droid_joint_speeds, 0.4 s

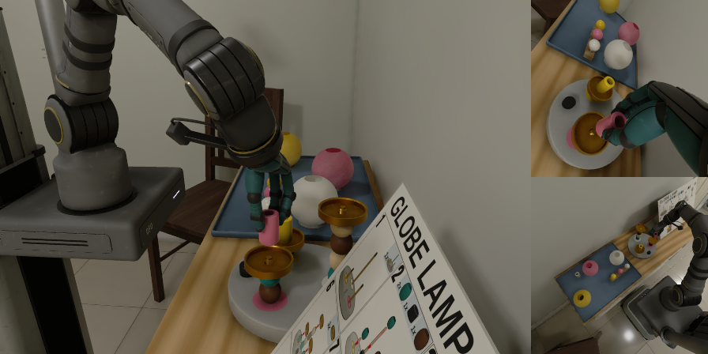R joints 33 25 -8 92 36 75 -117, 422 -193 159, -4 -8 -100, 45 89 -9, 20, tips 13 22 104, 17 55 106, 3 54 105. Torso joints 506. Base. Camera 479 -659 410, -12 92 -38, 99 12 -3

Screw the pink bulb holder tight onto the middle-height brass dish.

[0.01, 0.04, 0.00, 0.01, 0.01, -0.05, -0.04, 0.93, -0.003, 0.000, -0.002, 0.000, 0.000, 0.000, 0.000, 0.000, 0.000, 0.000, 0.000, 0.000, 0.000]
